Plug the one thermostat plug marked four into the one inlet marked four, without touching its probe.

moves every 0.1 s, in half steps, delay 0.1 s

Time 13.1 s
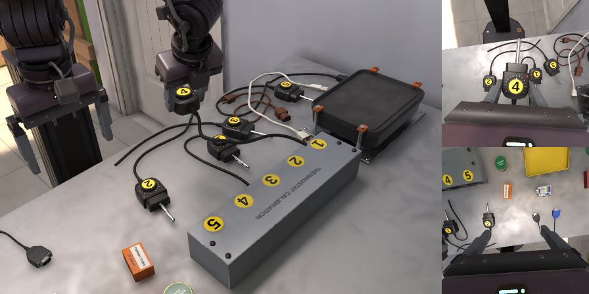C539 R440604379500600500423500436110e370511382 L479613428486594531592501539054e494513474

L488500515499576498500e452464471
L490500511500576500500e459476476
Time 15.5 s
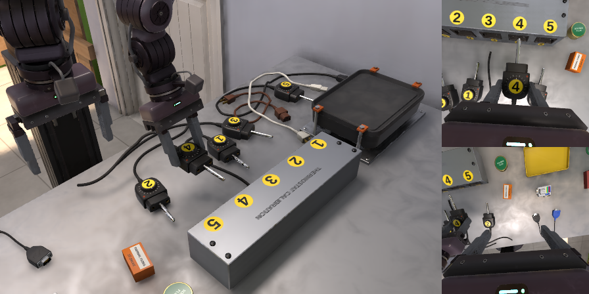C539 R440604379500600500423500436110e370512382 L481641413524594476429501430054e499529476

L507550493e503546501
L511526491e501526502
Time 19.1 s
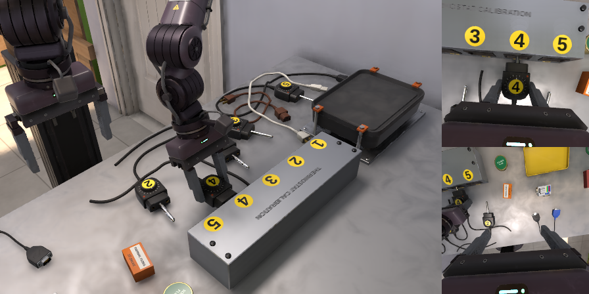C539 R440604379500600500423500436110e370512383 L493649401522595477429500430055e497540473

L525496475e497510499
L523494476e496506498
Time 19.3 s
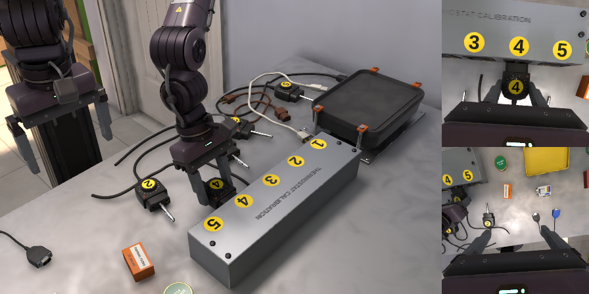C539 R440604379500600500423500436110e370511382 L495650399523595477429500430054e497541474

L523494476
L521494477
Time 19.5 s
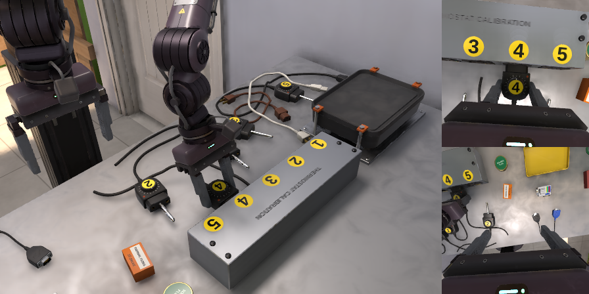C539 R440604379500600500423500436110e370511382 L496650398522595478429500430054e496542473

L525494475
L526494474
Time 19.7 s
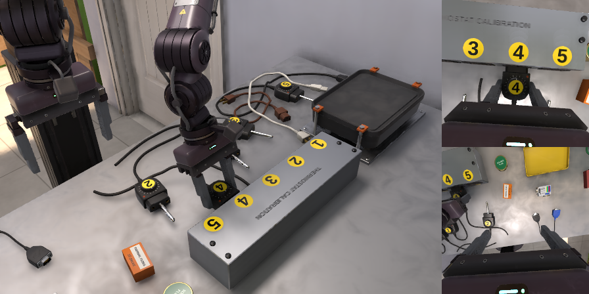C539 R440604379500600500423500436110e370511382 L496650398522595478429500430054e496542473

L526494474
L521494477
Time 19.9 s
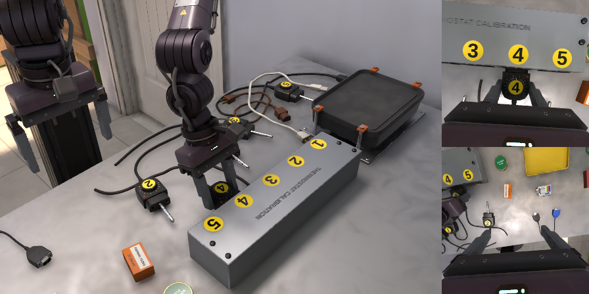C539 R440604379500600500423500436110e371511382 L497650397522595478429500430054e495542472

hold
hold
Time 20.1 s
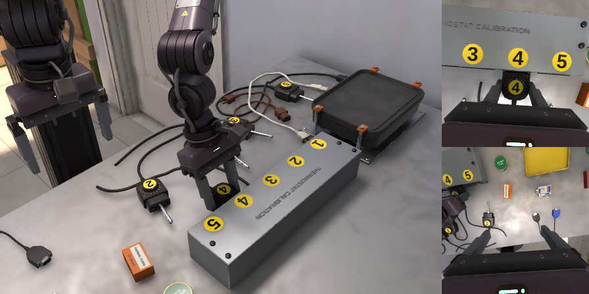C539 R440604379500600500423500436110e371511382 L498650396522595478429500430054e495543472

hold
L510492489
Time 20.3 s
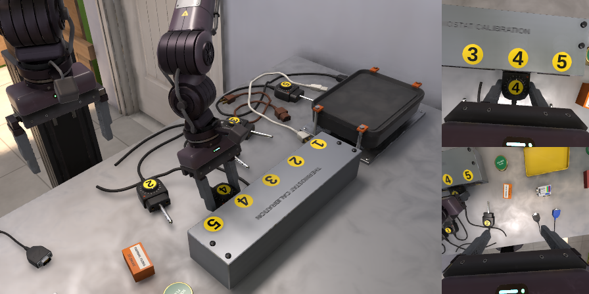C539 R440604379500600500423500436110e371511382 L498650396522595478429500430054e495543472

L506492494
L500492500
